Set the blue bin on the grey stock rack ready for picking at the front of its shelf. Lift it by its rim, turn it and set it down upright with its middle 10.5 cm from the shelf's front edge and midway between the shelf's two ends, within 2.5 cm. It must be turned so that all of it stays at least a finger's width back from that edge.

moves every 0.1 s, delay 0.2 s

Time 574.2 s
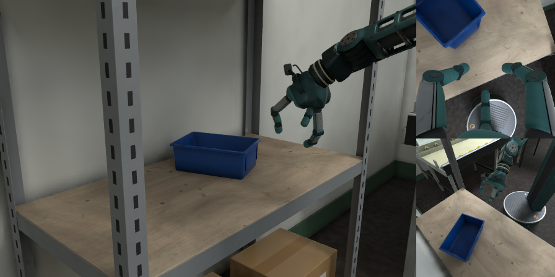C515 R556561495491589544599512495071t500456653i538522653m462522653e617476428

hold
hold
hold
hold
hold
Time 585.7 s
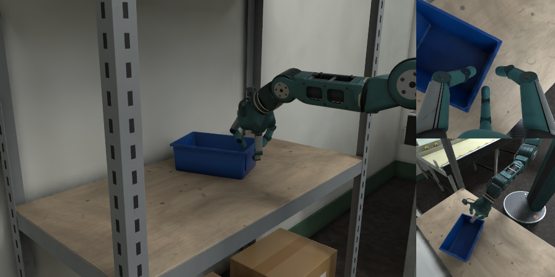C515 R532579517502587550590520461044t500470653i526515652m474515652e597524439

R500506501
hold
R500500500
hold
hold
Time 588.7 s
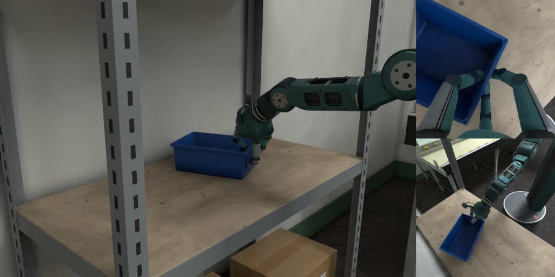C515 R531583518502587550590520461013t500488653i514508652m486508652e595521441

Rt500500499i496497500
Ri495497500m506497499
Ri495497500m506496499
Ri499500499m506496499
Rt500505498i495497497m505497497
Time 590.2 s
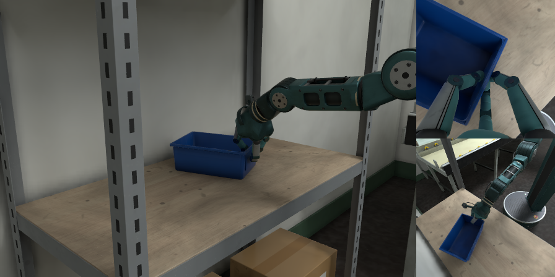C515 R531584518502587550590520461000t500489653i505503651m494504652e595520441

R500482500
R500485500
R501491500
R500496500
R500499500
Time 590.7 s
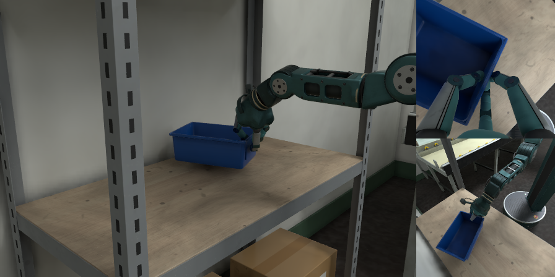C515 R531575518502587550590520461000t500489653i505503651m494504652e596523440

hold
hold
hold
hold
R504500499501497500500
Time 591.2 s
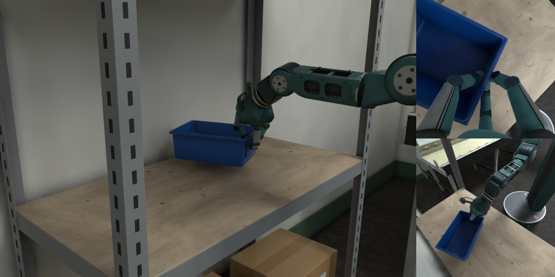C515 R531575518502587550590520461000t500489653i505503651m494504652e596523440

R508499498501492500500
R513499497500488500500
R515499496500484501500
R515500495500483501500
R514500496500482500500
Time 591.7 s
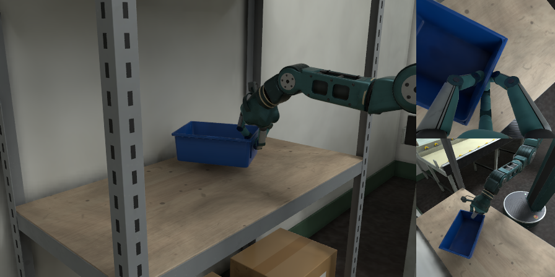C515 R534575517498587550594519471000t500489653i505503651m494504652e601527439

R513499496500482500500
R512499496500483500500
R511500497500483500500
R510500497500482500500
R508499496500482500500
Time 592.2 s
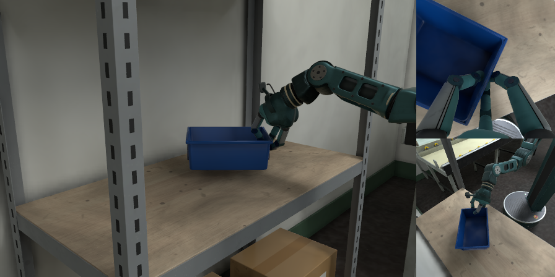C515 R542575515480587546598519506000t500489653i505503651m494504652e613535439

R507499496500483500500
R506500496499483500500
R506500496499483500500
R505499495500483500500
R504499495500483500500
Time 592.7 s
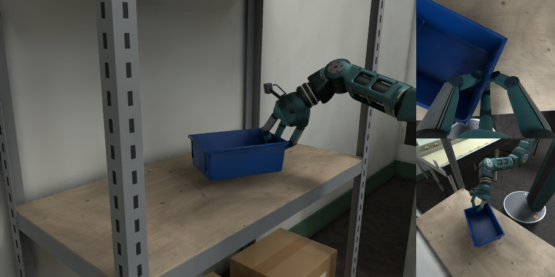C515 R546575512466587537591519538000t500489653i505503651m494504652e617534443

R502500494499482500500
R501502494499483501500
R501511494500485500500
R501518495500488500500
R500517497499493500500
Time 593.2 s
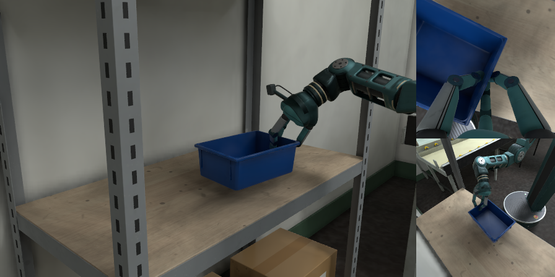C515 R547575509457587525575519563000t500489653i505503651m494504652e617530448

R500513499
R501509499
R501506500
R500504500
hold
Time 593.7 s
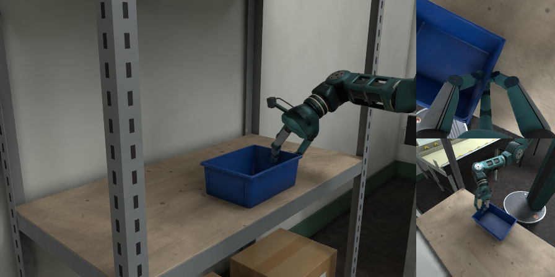C515 R547583508454587520568519571000t500489653i504503651m494503652e616527451

hold
hold
hold
hold
Rt500514492i485491489m516491489
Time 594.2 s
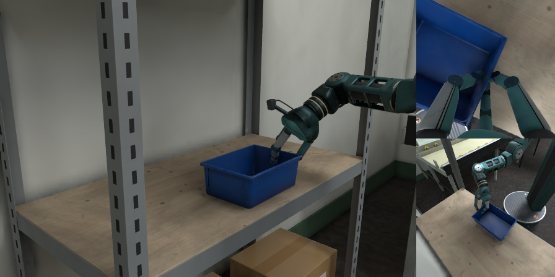C515 R547584508455587520568519571000t500489653i504503651m494503652e616527451

Rt500501499i498499499m502499499
Rt500499500i501500500m499500500
Rt500499500i501501500m499501500
Rt500499499i501501499m499501499
Rt500498499i502501499m498501499
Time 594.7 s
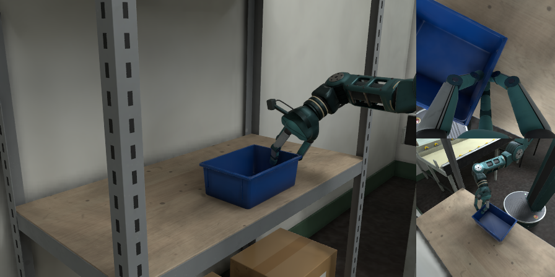C515 R547584508454587520568519571003t500487653i506504652m492504653e616527451

Rt500493499i508505500m493504500
Rt500487499i513508501m488507500
Rt500488500i515508501m487508500
Rt500493500m490506500
Ri506503501
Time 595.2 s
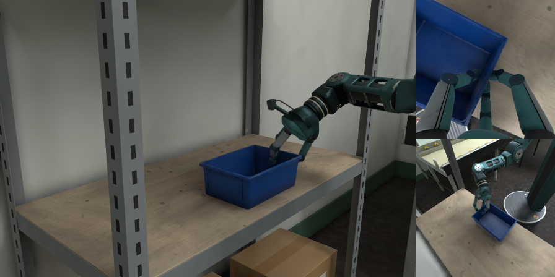C515 R547584508454587520568519571018t500479652i513507651m486508652e616527451

Rm498501501
hold
hold
R502494500t500498500i502501500m498501500
R504488500t500492501i507504500m493504500
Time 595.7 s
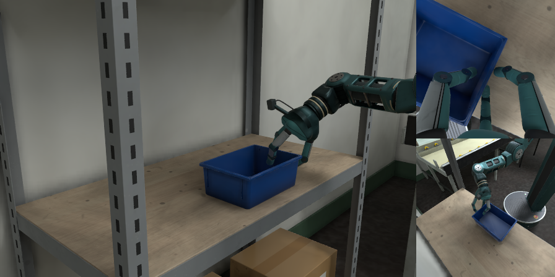C515 R547584508454587520568519571038t500473652i523513653m477514653e616527451

R507480500t500487501i512507500m488507500
R510474499t500484500i515509500m485508500
R514469497503502501500
R516467495507503502500
R516472493508503502500
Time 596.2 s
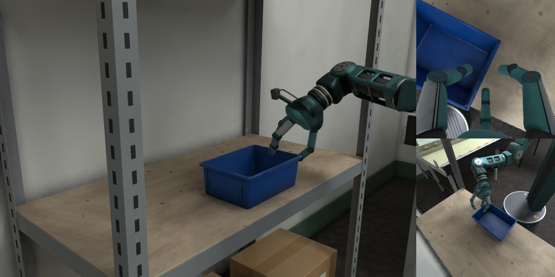C515 R550574507454586521568519571067t500458653i536521653m464521653e620531448

R514478492507503502500
R510486493504502501500
R507492496502501500500
hold
R501499500
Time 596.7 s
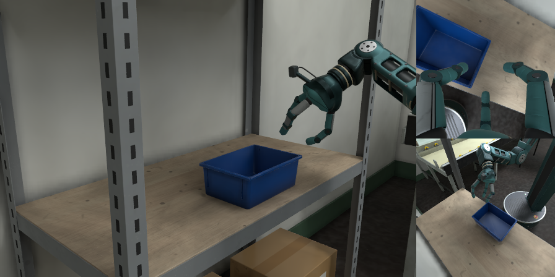C515 R557562504453582533571513569076t500454652i540523653m460523653e624538441

hold
hold
hold
hold
hold
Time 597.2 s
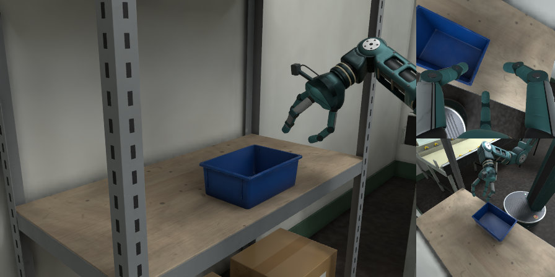C515 R558561504453582533571512569076t500454652i540523653m460523653e625538441

hold
hold
hold
hold
hold
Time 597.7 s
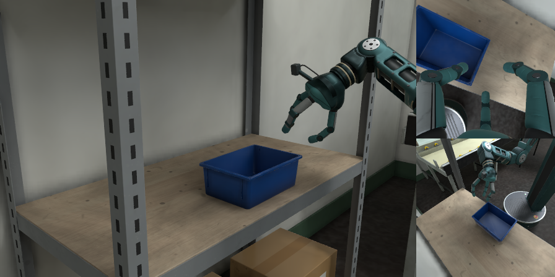C515 R558561504453582533571512569076t500454652i540523653m460523653e625538441

hold
hold
hold
hold
hold
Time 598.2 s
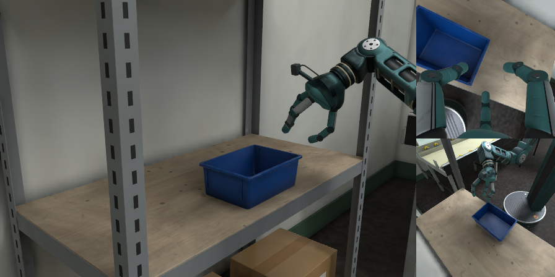C515 R558561504453582533571512569076t500454652i540523653m460523653e625538441

hold
hold
hold
hold
hold
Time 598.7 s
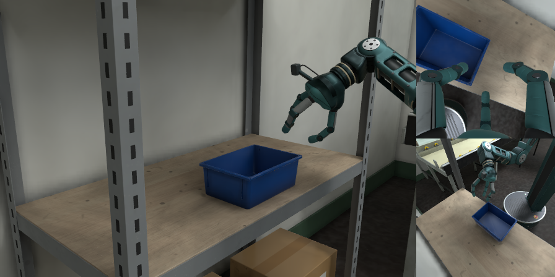C515 R558561504453582533571512569076t500454652i540523653m460523653e625538441

done
